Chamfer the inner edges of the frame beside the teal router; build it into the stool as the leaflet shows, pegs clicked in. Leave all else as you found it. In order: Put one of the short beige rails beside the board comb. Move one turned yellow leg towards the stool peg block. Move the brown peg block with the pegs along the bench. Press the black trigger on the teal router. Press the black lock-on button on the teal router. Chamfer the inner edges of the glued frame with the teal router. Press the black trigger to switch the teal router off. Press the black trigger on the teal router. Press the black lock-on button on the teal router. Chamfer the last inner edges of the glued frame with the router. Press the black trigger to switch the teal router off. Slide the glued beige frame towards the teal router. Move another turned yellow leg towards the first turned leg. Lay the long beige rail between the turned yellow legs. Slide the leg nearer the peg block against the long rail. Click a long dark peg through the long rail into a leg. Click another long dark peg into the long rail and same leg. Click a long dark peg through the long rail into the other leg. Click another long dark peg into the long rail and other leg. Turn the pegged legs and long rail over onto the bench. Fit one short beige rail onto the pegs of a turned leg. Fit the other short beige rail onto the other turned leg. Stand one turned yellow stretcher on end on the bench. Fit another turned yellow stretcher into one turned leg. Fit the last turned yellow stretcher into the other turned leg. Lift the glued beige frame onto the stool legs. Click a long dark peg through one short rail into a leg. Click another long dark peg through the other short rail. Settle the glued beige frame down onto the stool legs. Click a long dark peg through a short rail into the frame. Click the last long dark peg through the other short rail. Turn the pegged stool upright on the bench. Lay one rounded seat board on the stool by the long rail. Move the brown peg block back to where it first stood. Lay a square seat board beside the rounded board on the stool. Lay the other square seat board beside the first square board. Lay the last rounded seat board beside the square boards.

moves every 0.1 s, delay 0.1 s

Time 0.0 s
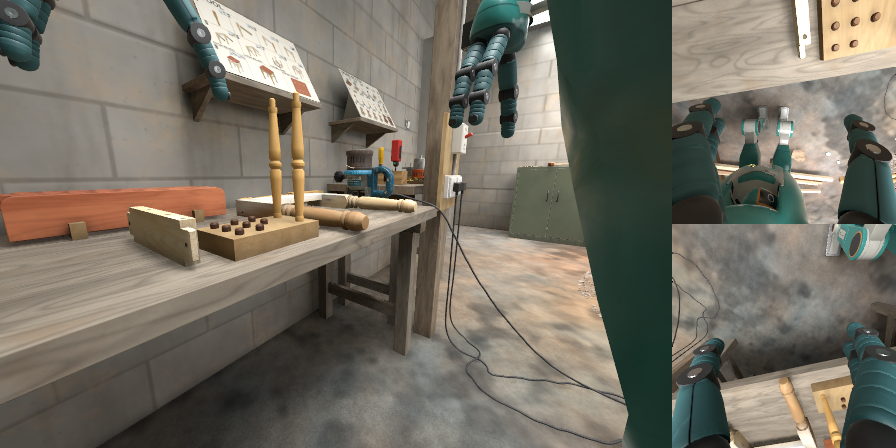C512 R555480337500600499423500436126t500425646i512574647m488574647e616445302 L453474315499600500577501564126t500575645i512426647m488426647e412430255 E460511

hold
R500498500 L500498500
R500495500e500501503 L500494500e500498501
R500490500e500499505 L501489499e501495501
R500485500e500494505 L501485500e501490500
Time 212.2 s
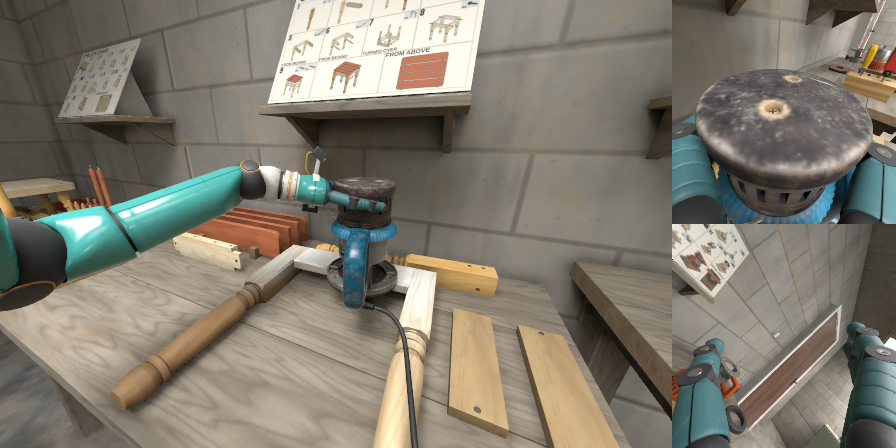C520 R656468192578458547500425434126t500425646i512574647m488574647e560537133 L519530373597520515516496401101t500559645i512441646m488440647e417529305 E546520

L497492502e497496502
Le497496503
Le496496503
Le496496502
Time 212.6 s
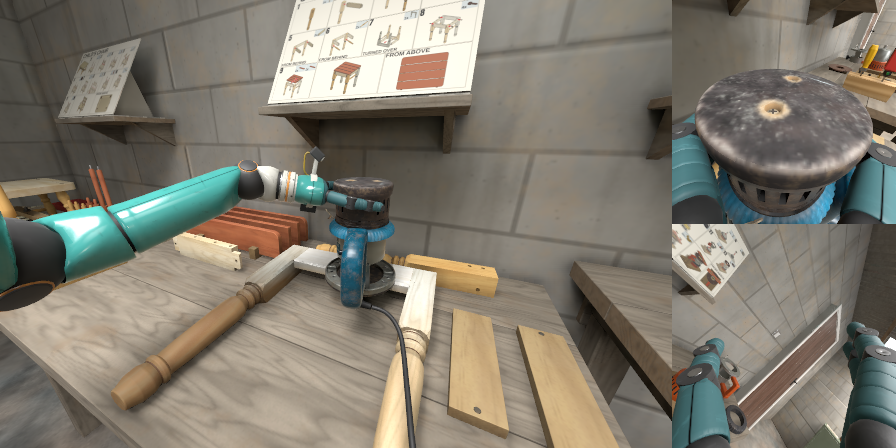C520 R656468192578458547500425434126t500425646i512574647m488574647e560537133 L518530373597520515516496401101t500559645i512441646m488440647e417529305 E546520

Le497496502
Le497496502
Le497496502
Le497496502
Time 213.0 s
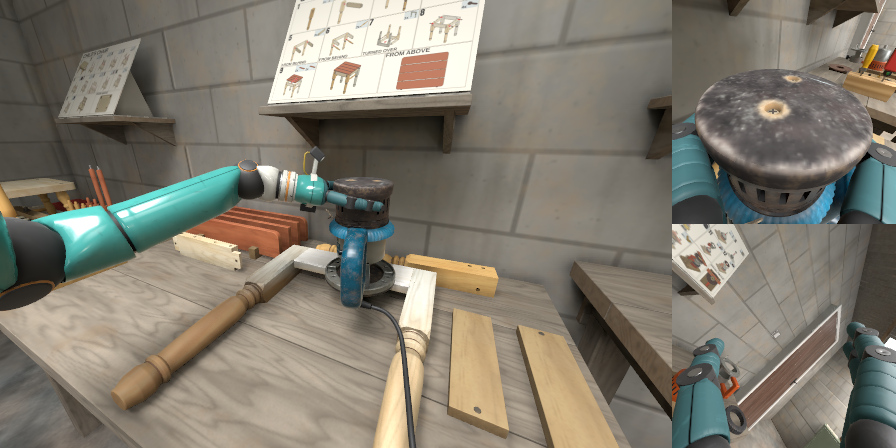C520 R656467192578458547499425434126t500425646i512574647m488574647e560537133 L518530373597520515516496401101t500559645i512441646m488440647e417529305 E546520

Le497496503
Le496496503
L498490500e495495502
L498489499e495495502
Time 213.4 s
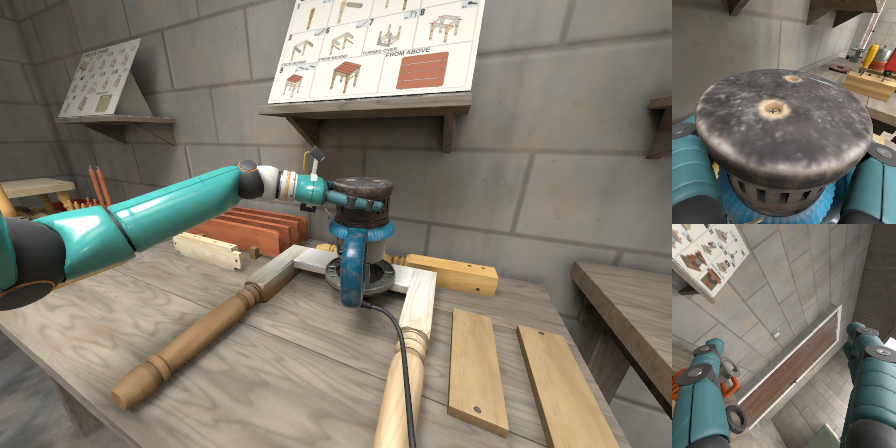C520 R656468192578458547500425434126t500425646i512574647m488574647e560537133 L518530373597520515516496401101t500559645i512441646m488440647e417529305 E546520

L498488498e494495501
L498486497e493494502
L498485497e493494502
L498485497e494494502
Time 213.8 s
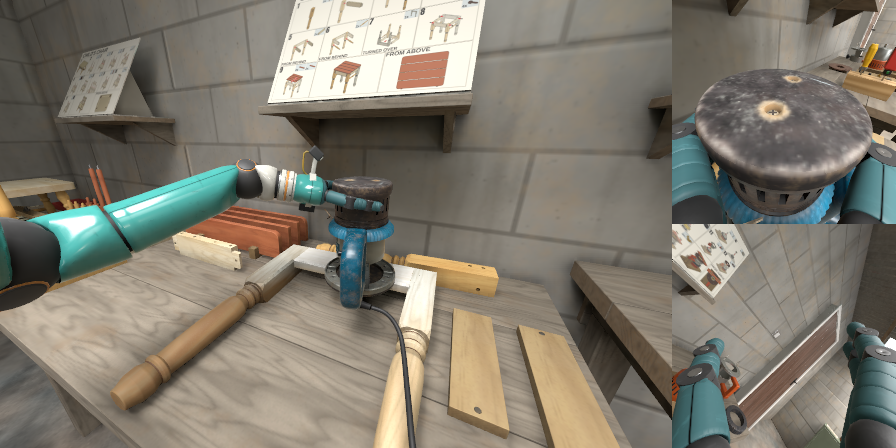C520 R656467192578458547499425434126t500425646i512574647m488574647e560537133 L517529372597521515516497401101t500559645i512441646m488440647e416529304 E546520

Le495494503
Le496494503
Le496495503
Le496495503
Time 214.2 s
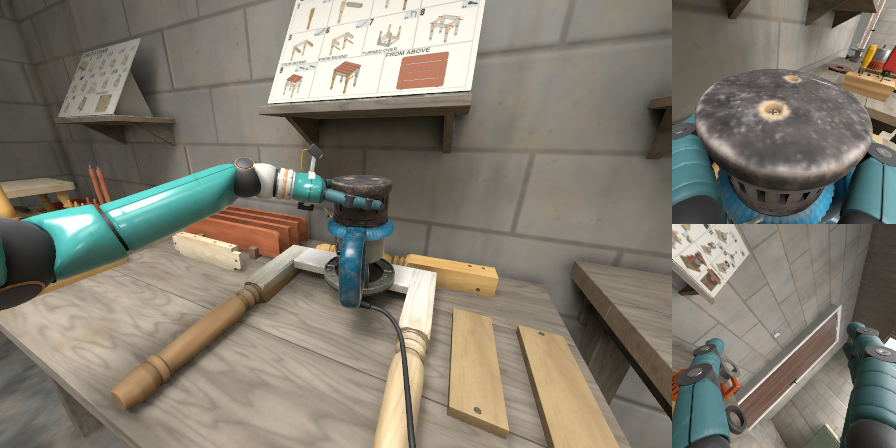C520 R656468192578458547500425434126t500425646i512574647m488574647e560537133 L517529372597520515516497401101t500559645i512441646m488440647e415529304 E546520

Le496495504
Le496495504
Le496495504
Le496495503
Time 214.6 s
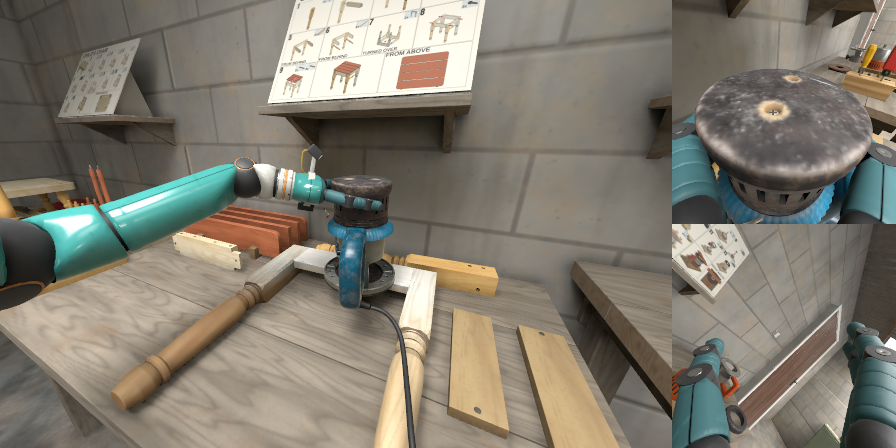C520 R656468192578458547500425434126t500425646i512574647m488574647e560537133 L517529372597520515516497401101t500559645i512441646m488440647e415529304 E546520

Le496495503
Le496494503
L499487499e496494504
L499486499e496494504
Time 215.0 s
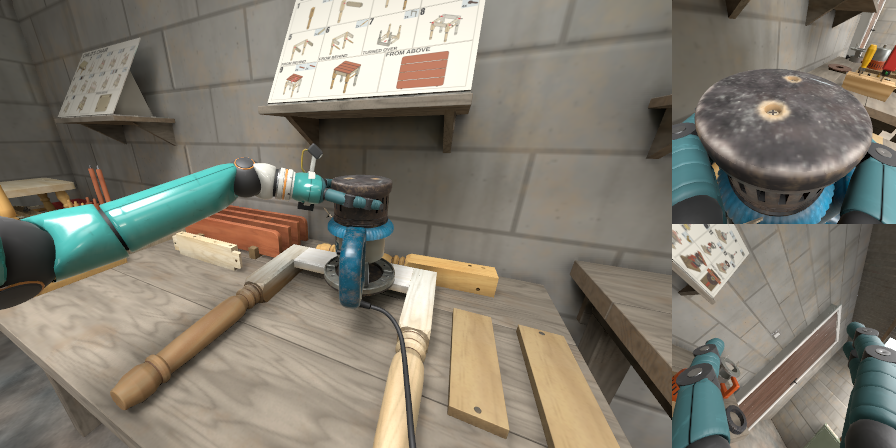C520 R656467192578458547499425434126t500425646i512574647m488574647e560537133 L517529372597520515516497401101t500559645i512441646m488440647e415528304 E546520

L499484499e496493504
L499483500e495492505
L500483500e495492505
L500484499e495493505
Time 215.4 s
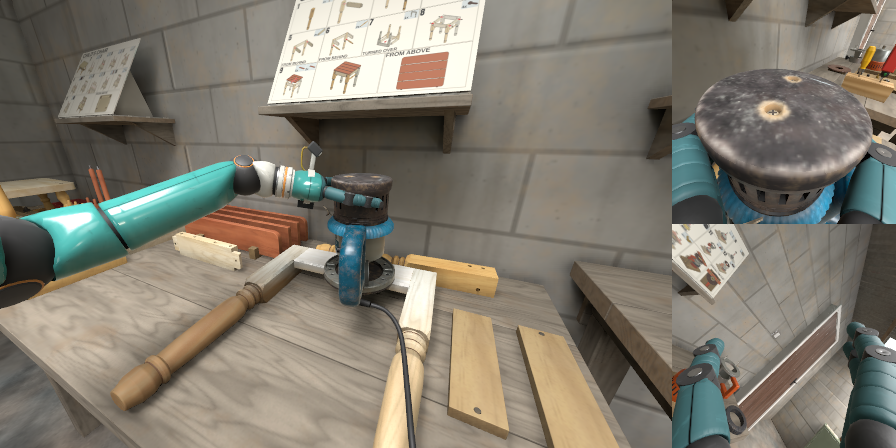C520 R656468192578458547499425434126t500425646i512574647m488574647e560537133 L517527372597520515516497401101t500559645i512441646m488440647e415528304 E546520

L499483499e495493505
L499483500e495493505
L499483500e495493505
L499483499e495493505
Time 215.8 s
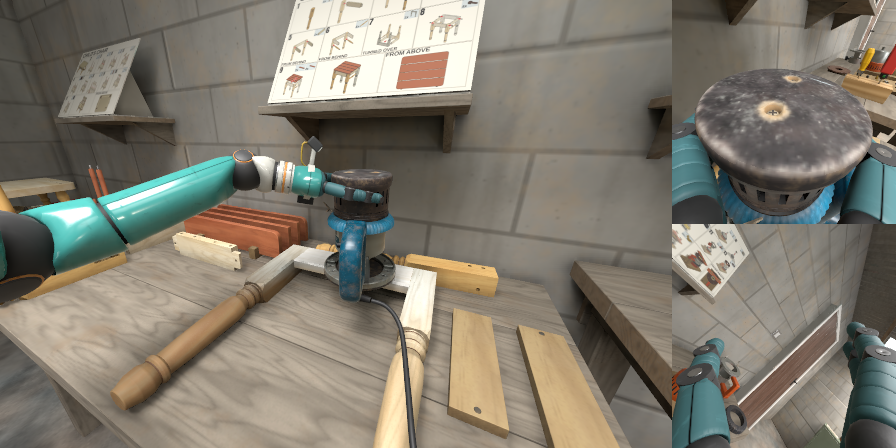C520 R656468192578458547500425434126t500425646i512574647m488574647e560537133 L517525372597520515516497401101t500559645i512441646m488440647e414527305 E546520

L499483499e496493504
L499484500500499500500e496493504
Le496493504
Le496494504
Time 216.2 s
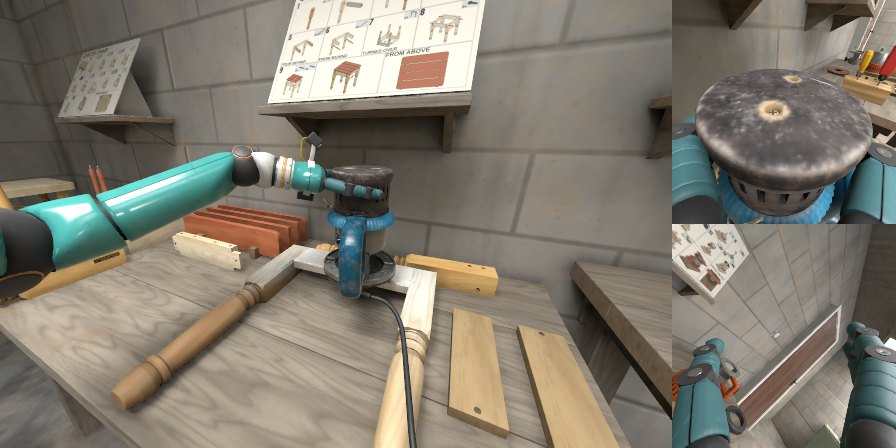C520 R656467192578458547499425434126t500425646i512574647m488574647e560537133 L517523372597520516517497401101t500559645i512441646m488440647e414526305 E546520

Le497495504
Le497495504
Le497494504
Le497494504
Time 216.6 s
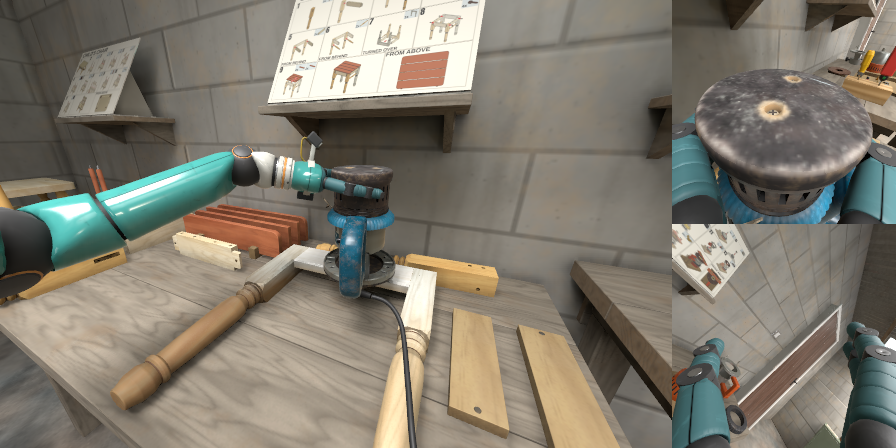C520 R656468192578458547500425434126t500425646i512574647m488574647e560537133 L517523372597520516517497401101t500559645i512441646m488440647e414526305 E546520

L499487500e497494504
L499486501e497494505
Le497493505
Le497493505
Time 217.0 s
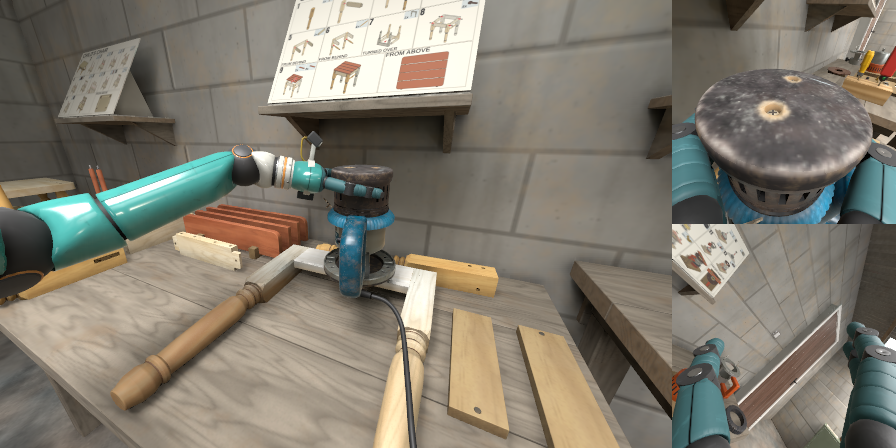C520 R656468192578458547500425434126t500425646i512574647m488574647e560537133 L517523372597520516517497401101t500559645i512441646m488440647e414526306 E546520

Le497494504
Le497495504
Le497495504
Le497494504
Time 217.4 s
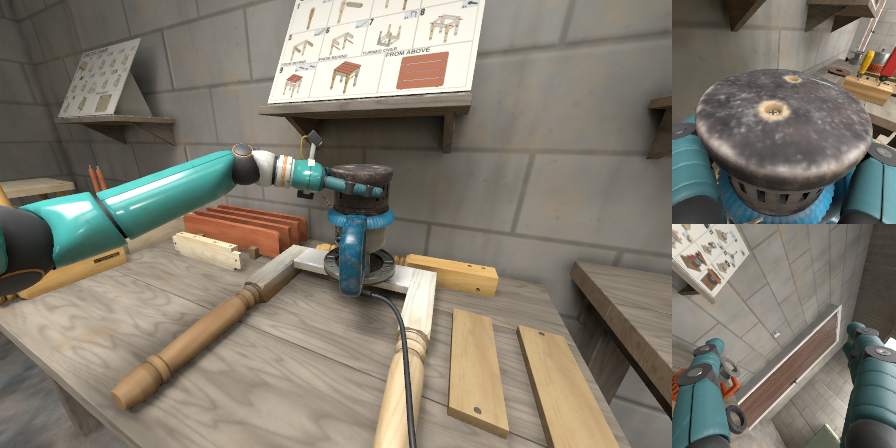C520 R656468192578458547500425434126t500425646i512574647m488574647e560537133 L517523372597520516517497401101t500559645i512441646m488440647e414526306 E546520

Le497494504
Le497494504
L499488500e497495504
Le497495504
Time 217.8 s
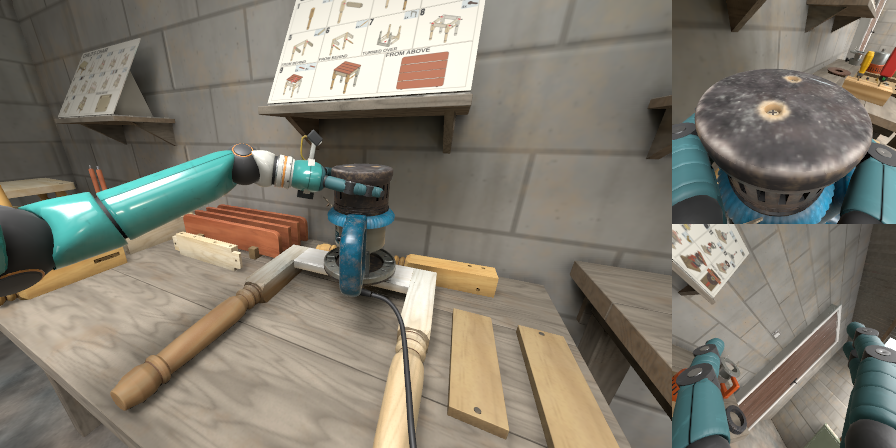C520 R656468192578458547500425434126t500425646i512574647m488574647e560537133 L517523372597520516517497401101t500559645i512441646m488440647e414526306 E546520

L502488497e497495504
L506487493499500500500e498495503
L510488489e499496503
L512488487e499496503
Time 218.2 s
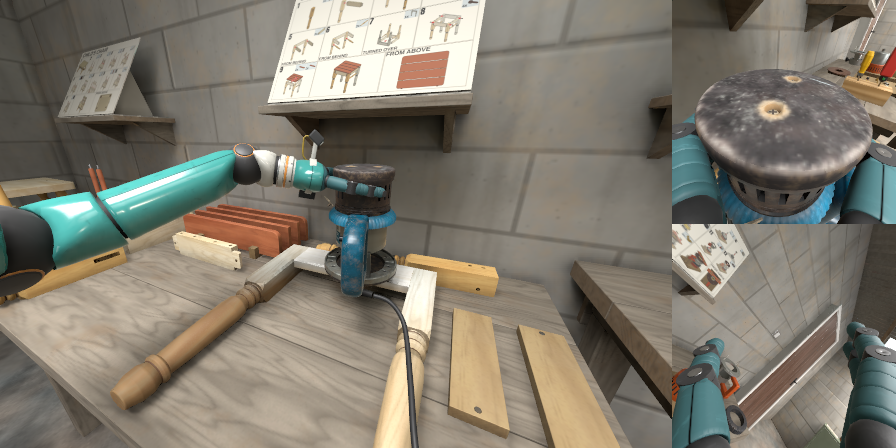C520 R656467192578458547499425434126t500425646i512574647m488574647e560537133 L518523371597520516517497401101t500559645i512441646m488440647e414526306 E546520

L513490487e499496503
L512489487499500500500e499496504
L512489488e500496504
L512489487499501500500e500497504
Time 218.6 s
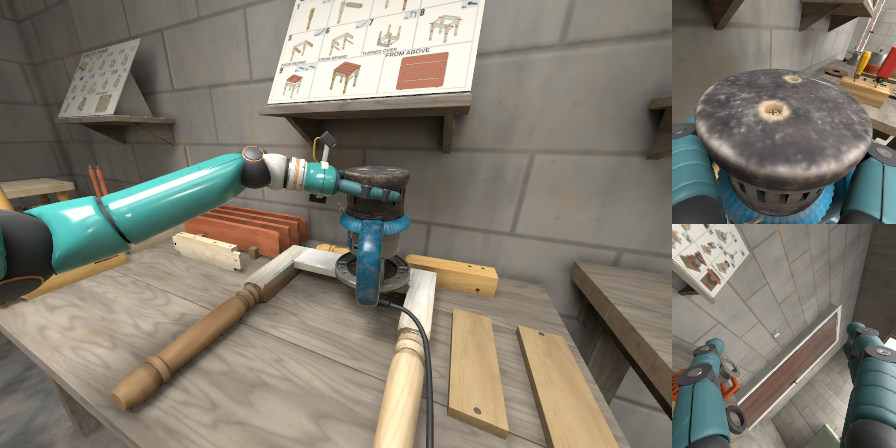C520 R656468192578458547500425434126t500425646i512574647m488574647e560537133 L524523366597520515516497401101t500559645i512441646m488440647e415527305 E546520

L512487487e500496505
L513489487e501496505
L513488488498500500500e501497504
L512488488e502497504
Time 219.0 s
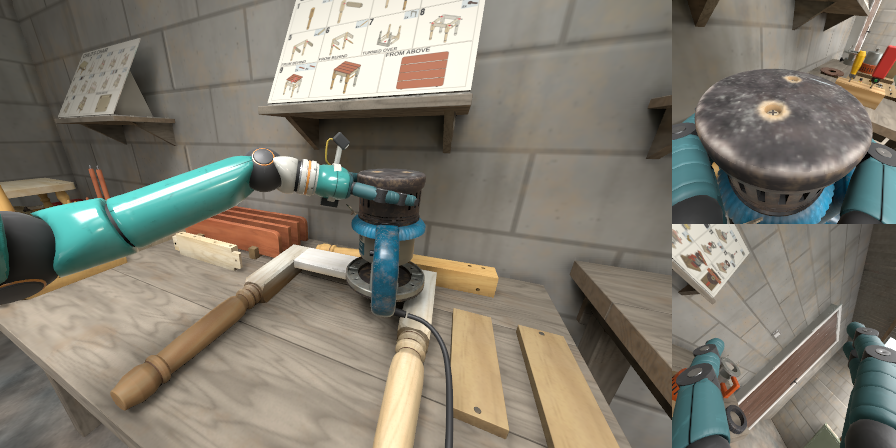C520 R656468192578458547500425434126t500425646i512574647m488574647e560537133 L529524360597520514515496401101t500559645i512441646m488440647e416528305 E546520

L510490489e501498504
L507491492e500498503
L503492496e499498503
L500491499e499497503
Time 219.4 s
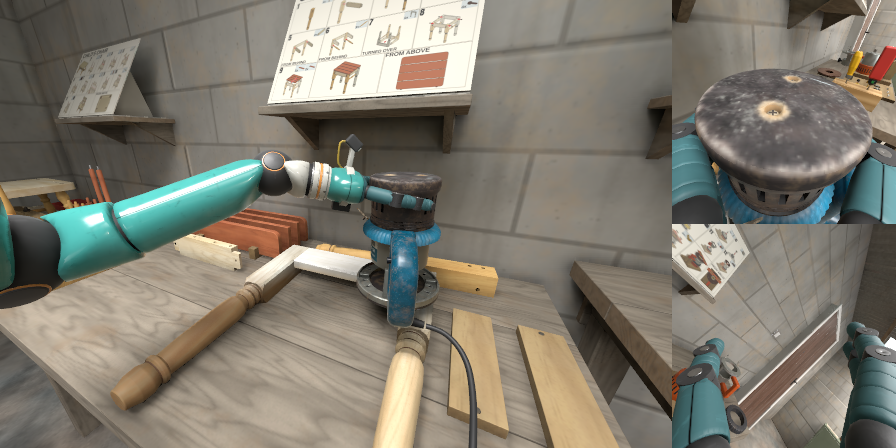C520 R656468192578458547500425434126t500425646i512574647m488574647e560537133 L534525356597520514515495401101t500559645i512441646m488440647e418529305 E546520

L499490500e498496503
Le498495503
Le498495504
Le497496504
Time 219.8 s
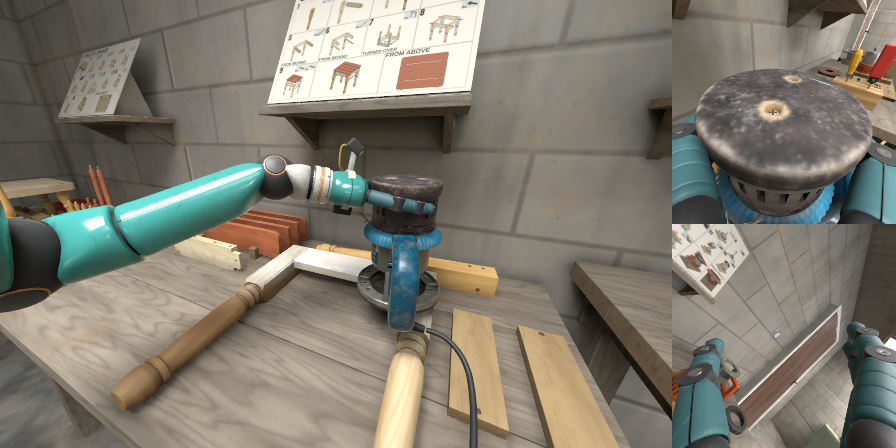C520 R656468192578458547499425434126t500425646i512574647m488574647e560537133 L534526356597520514515496401101t500559645i512441646m488440647e418529305 E546520

Le497496504
Le498496504
Le498496504
Le497496504
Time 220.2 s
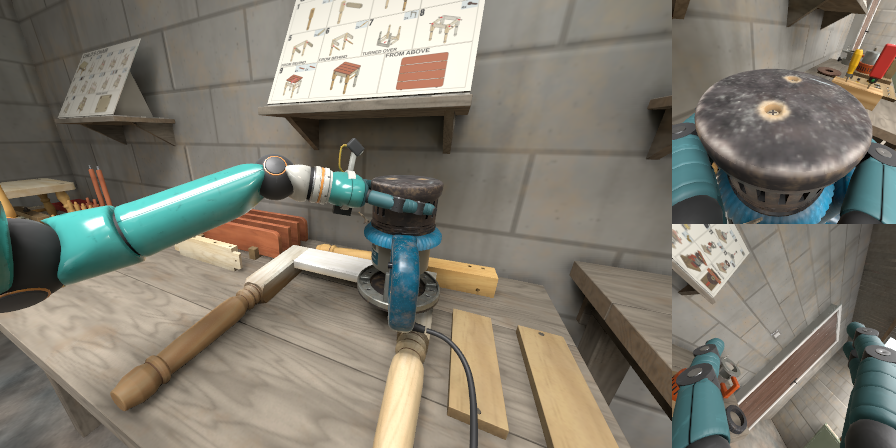C520 R656468192578458547500425434126t500425646i512574647m488574647e560537133 L534526356597520514515495401101t500559645i512441646m488440647e418529305 E546520

Le497495504
Le497495504
Le497495504
Le497495504
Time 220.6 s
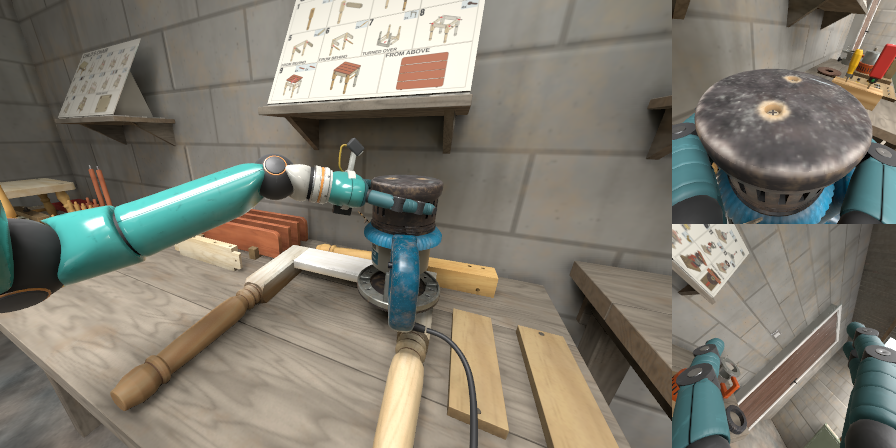C520 R656468192578458547500425434126t500425646i512574647m488574647e560537133 L534526356597520514515495401101t500559645i512441646m488440647e418529305 E546520

Le497495504
Le497495504
Le497495504
Le497495504
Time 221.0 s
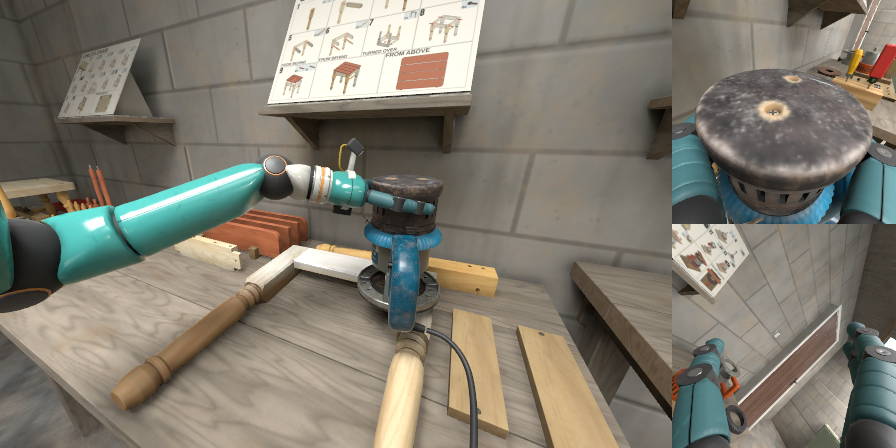C520 R656468192578458547500425434126t500425646i512574647m488574647e560537133 L534526356597520514515495401101t500559645i512441646m488440647e418529305 E546520

Le497495504
Le497495504
Le497495504
Le497495504
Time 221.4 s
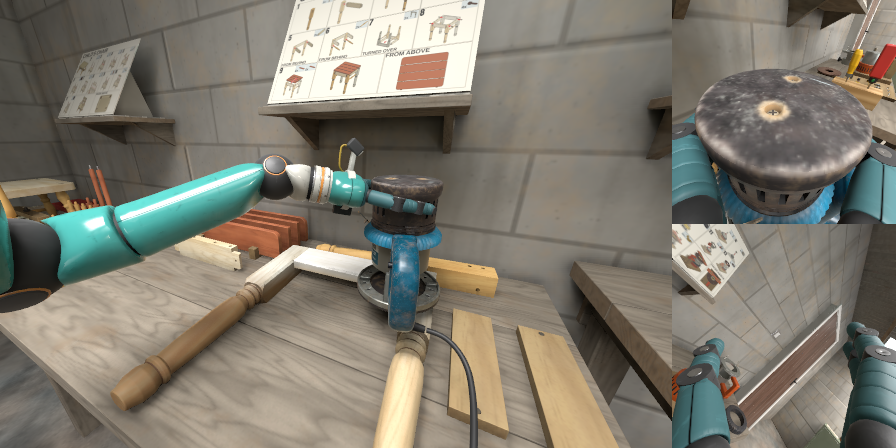C520 R656468192578458547500425434126t500425646i512574647m488574647e560537133 L534526356597520514515495401101t500559645i512441646m488440647e418529305 E546520

Le497495504
Le497495504
Le497495504
Le497495504
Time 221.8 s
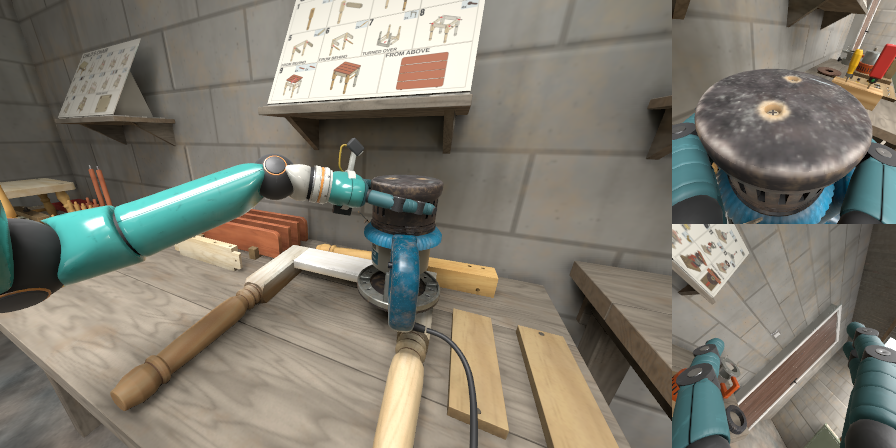C520 R656468192578458547500425434126t500425646i512574647m488574647e560537133 L534526356597520514515495401101t500559645i512441646m488440647e418529305 E546520

Le497495504
Le497495504
Le497495504
Le497495504
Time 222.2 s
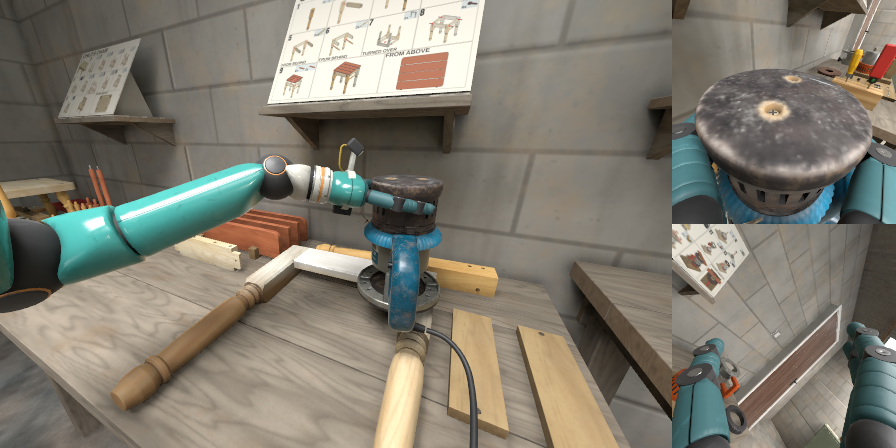C520 R656468192578458547500425434126t500425646i512574647m488574647e560537133 L534526356597520514515495401101t500559645i512441646m488440647e418529305 E546520

Le497495504
Le497495504
Le497495504
Le497495504
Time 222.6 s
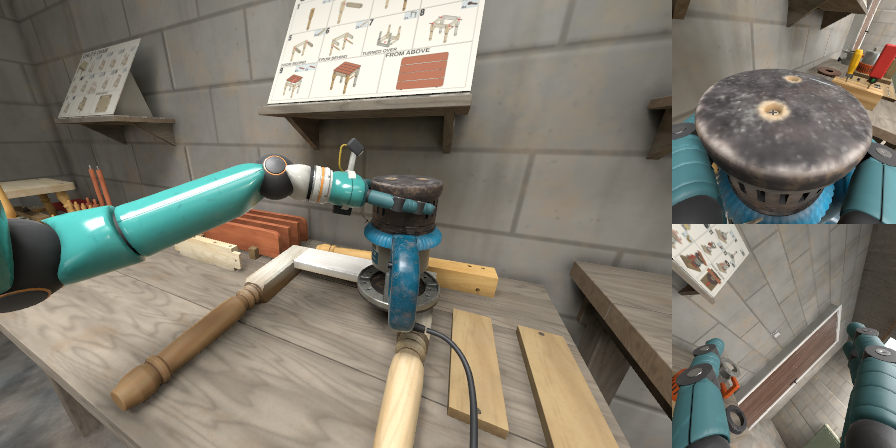C520 R656468192578458547500425434126t500425646i512574647m488574647e560537133 L534526356597520514515495401101t500559645i512441646m488440647e418529305 E546520

Le497495504
Le497495504
Le497495504
Le497495504
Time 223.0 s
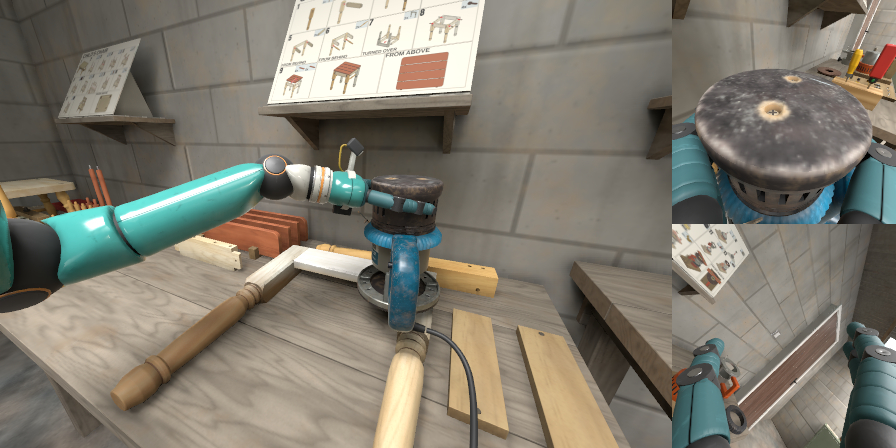C520 R656468192578458547500425434126t500425646i512574647m488574647e560537133 L534526356597520514515495401101t500559645i512441646m488440647e418529305 E546520

Le497495504
Le497495504
L500489501e498496505
L501490502e499496505
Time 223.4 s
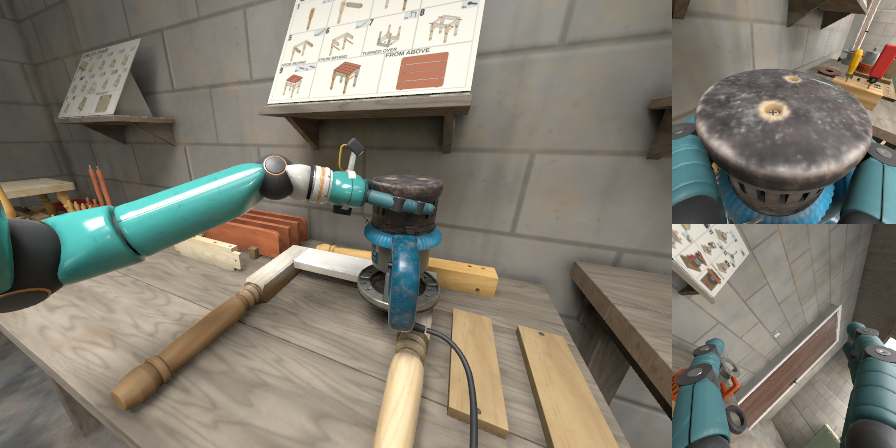C520 R656468192578458547500425434126t500425646i512574647m488574647e560537133 L534526356597520514515495401101t500559645i512441646m488440647e418529305 E546520

L502492503e501496505
L502491503498499500500e502496505
L502492503e502497505
L502493503e502497505
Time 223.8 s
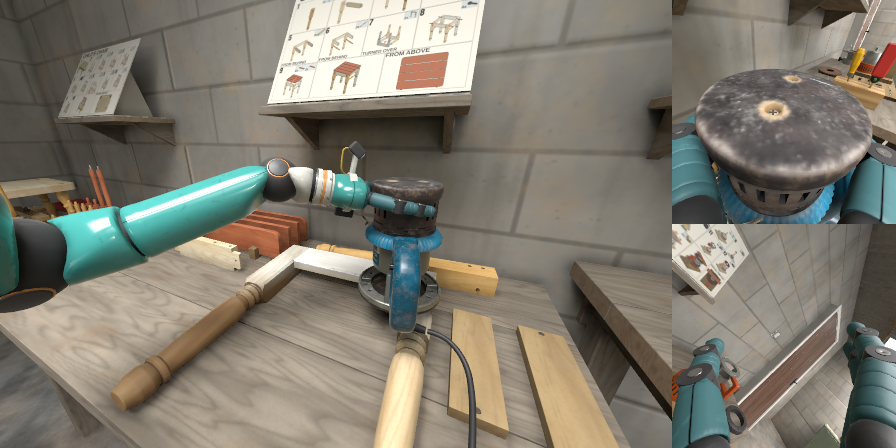C520 R656468192578458547499425434126t500425646i512574647m488574647e560537133 L535527357597521514515495401101t500559645i512441646m488440647e419529305 E546520

L502493504e502497505
L502492504499499500500e502497505
L501492502e501497504
L500492501e500497503
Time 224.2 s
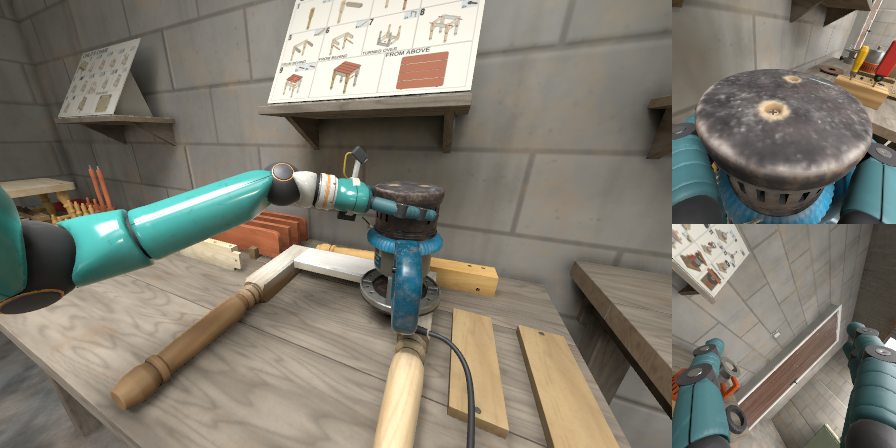C520 R656468192578458547500425434126t500425646i512574647m488574647e560537133 L536529358597521514515494401101t500559645i512441646m488440647e421530305 E546520

L500494501e499497503
Le499497503
L499494502498499501500e499497504
Le498497504
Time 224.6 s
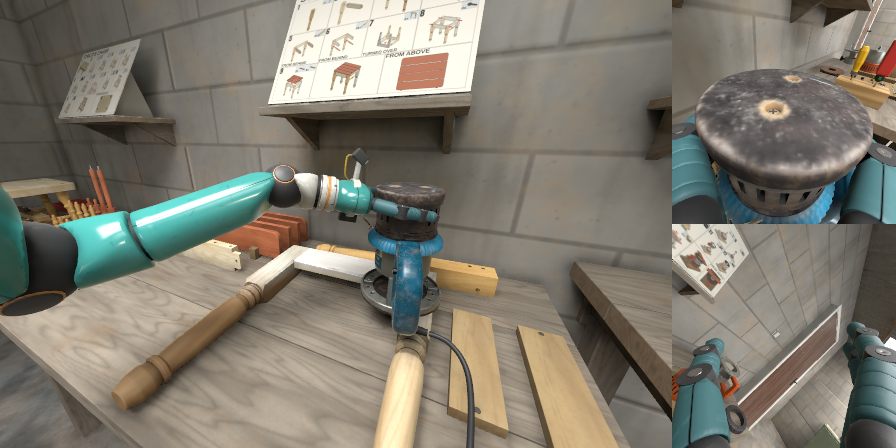C520 R656468192578458547500425434126t500425646i512574647m488574647e560537133 L537530358597520514515495401101t500559645i512441646m488440647e421531305 E546520

Le498496504
Le499496503
Le499497503
Le499497503
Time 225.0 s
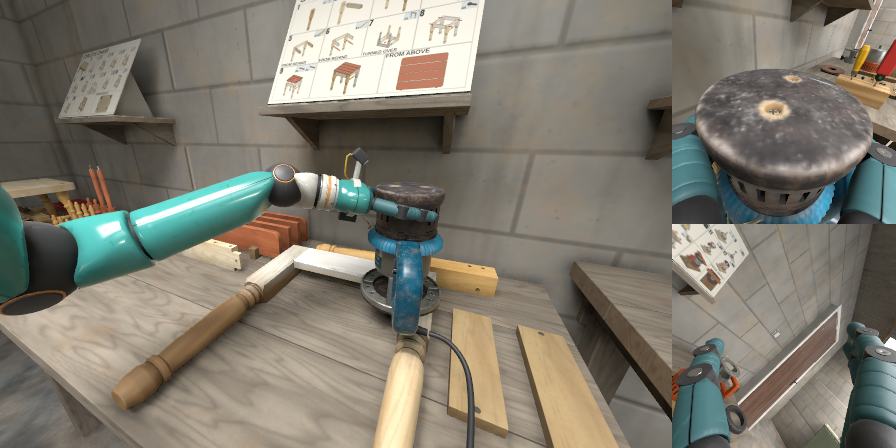C520 R656468192578458547499425434126t500425646i512574647m488574647e560537133 L537530358597521514516495401101t500559645i512441646m488440647e421530305 E546520

Le498497504
Le498496504
Le499496503
Le499496503
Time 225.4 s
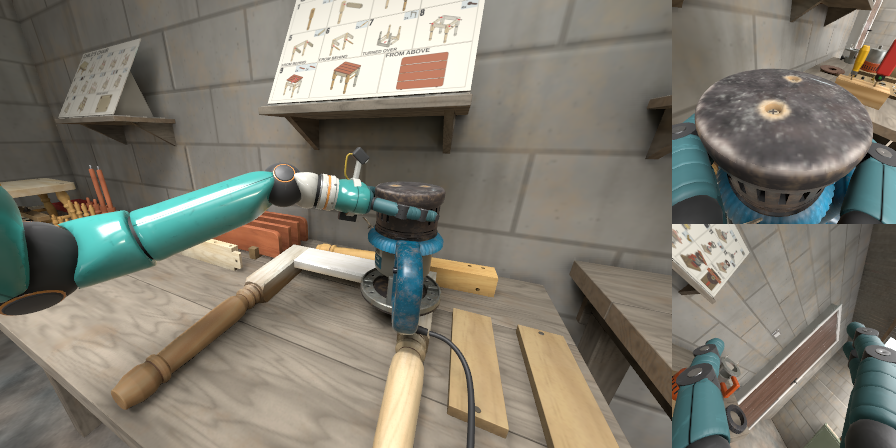C520 R656468192578458547500425434126t500425646i512574647m488574647e560537133 L537530358597521514516495401101t500559645i512441646m488440647e421530306 E546520

Le499497503
Le498497503
Le498497504
Le498497504
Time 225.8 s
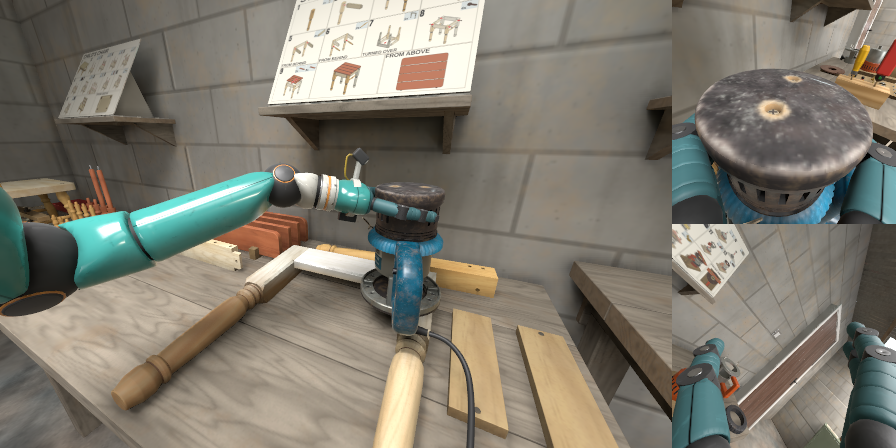C520 R656468192578458547500425434126t500425646i512574647m488574647e560537133 L537530358597521514516495401101t500559645i512441646m488440647e421531305 E546520

Le499497503
Le499496503
Le499496503
Le498496503
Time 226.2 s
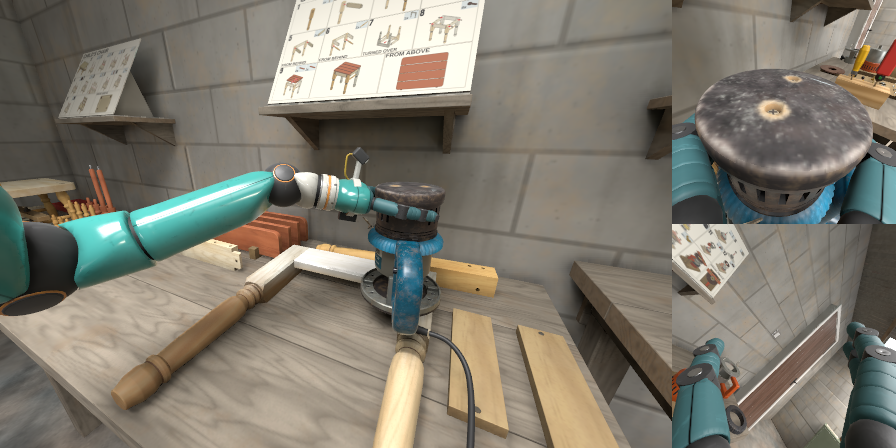C520 R656468192578458547499425434126t500425646i512574647m488574647e560537133 L537530358597521514516495401101t500559645i512441646m488440647e421530305 E546520

Le498497503
Le498497503
Le499497503
Le498496503
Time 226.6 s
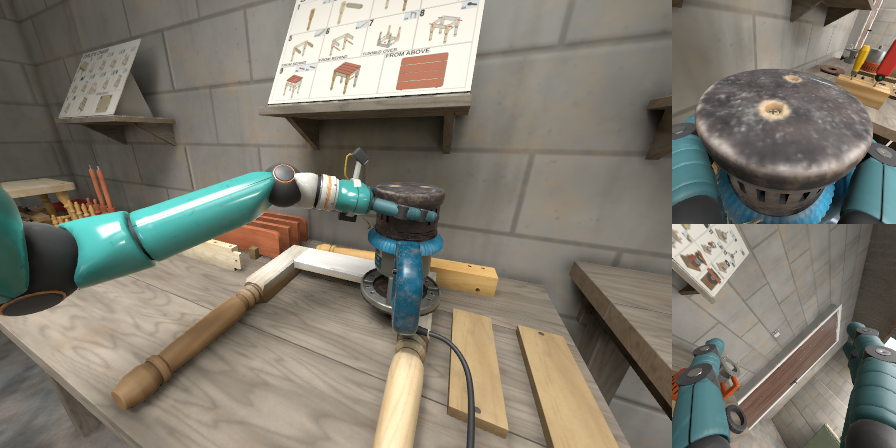C520 R656468192578458547500425434126t500425646i512574647m488574647e560537133 L537530358597521514516495401101t500559645i512441646m488440647e421530305 E546520

Le498496504
Le498497504
Le499497503
Le499497503
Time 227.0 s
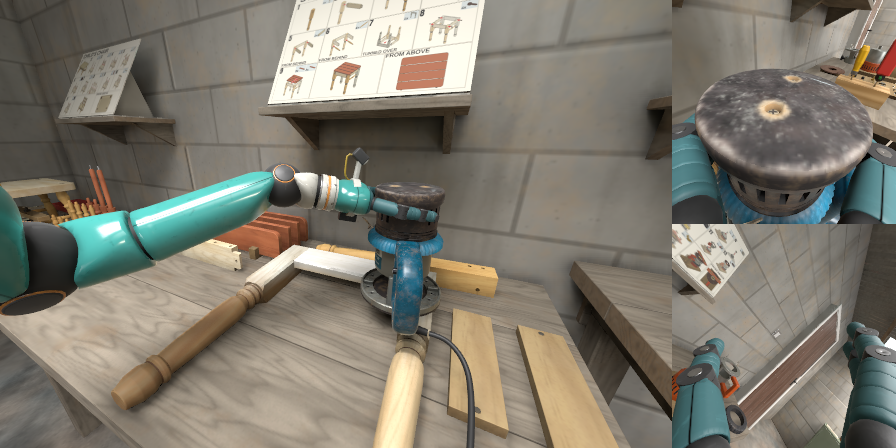C520 R656468192578458547500425434126t500425646i512574647m488574647e560537133 L537530358597521514516495401101t500559645i512441646m488440647e421530306 E546520

Le499496503
Le498496503
Le498497503
L500494502e499497504
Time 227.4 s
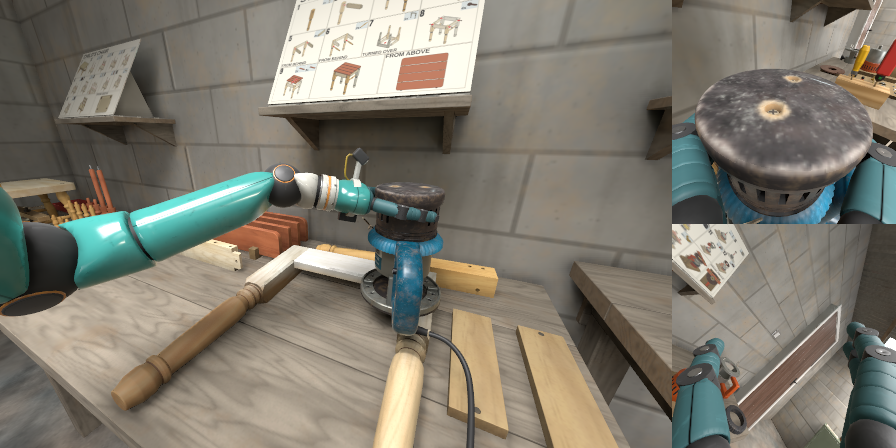C520 R656468192578458547499425434126t500425646i512574647m488574647e560538133 L537530358597521514516495401101t500559645i512441646m488440647e421531305 E546520

L501494502e500497504
L503494503e502496505
L504494504e503497506
L504494504e503497506
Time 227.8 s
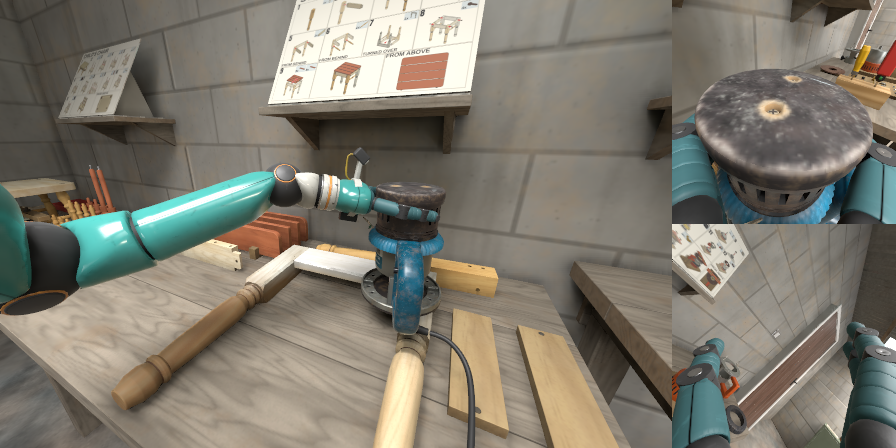C520 R656468192578458547499425434126t500425646i512574647m488574647e560537133 L537530359597521514516495401101t500559645i512441646m488440647e422530306 E546520

L504494503e503497505
L504494503e503496505
L504494503e504496505
L504493504e504497506
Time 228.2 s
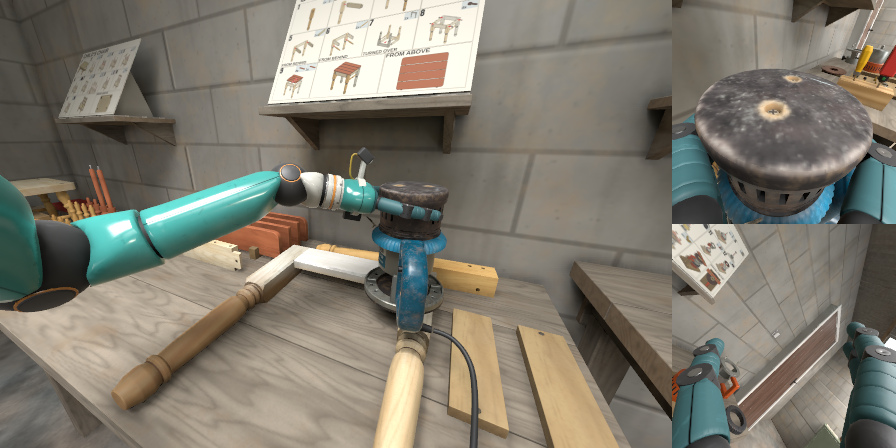C520 R656467192578458547499425434126t500425646i512574647m488574647e560537133 L539530360597521514516495401101t500559645i512441646m488440647e424530307 E546520

L505493504e504497506
L505493503e503497506
L504493503e503496505
L504494503e504496505
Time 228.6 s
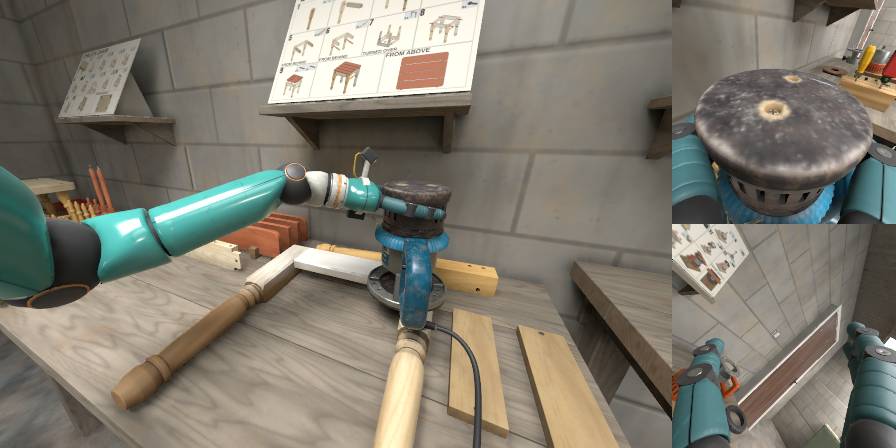C520 R656467192578458547499425434126t500425646i512574647m488574647e560537133 L541530361597521514516495401101t500559645i512441646m488440647e426530308 E546520

L505494503e504497505
L505493502e503497505
L504494501e502497504
Le501497504
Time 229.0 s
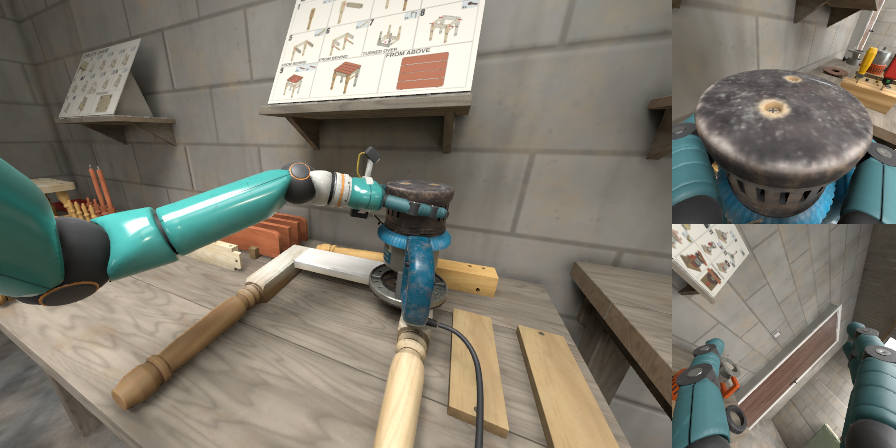C520 R656468192578458547500425434126t500425646i512574647m488574647e560537133 L542529362597521514516495401101t500559645i512441646m488440647e427530309 E546520

Le500497503
Le500497503
Le500498502
Le500498502
